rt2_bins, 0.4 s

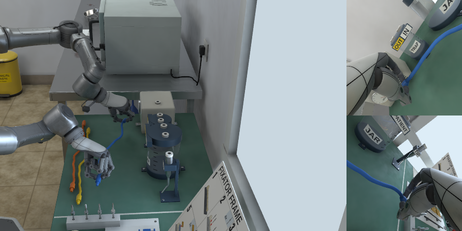R 672 -172 83, 10 -33 -94, 99 0 11, 1, tips 18 39 122, 19 65 123, 7 48 67, -11 46 60. L 672 250 64, 17 33 -93, -98 -3 -19, 1, tips 18 -39 122, 19 -65 123, 7 -48 67, -11 -46 60. Base. Camera 990 -1242 919, -7 88 -48, 99 10 4

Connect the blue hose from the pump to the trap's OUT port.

0 132 152 163 177 113 124 255 128 127 128 128 129 128 128 128 128 128 128 128 130 142 161 79 100 139 255 128 129 129 128 126 129 128 128 128 128 127 128 128 128 128
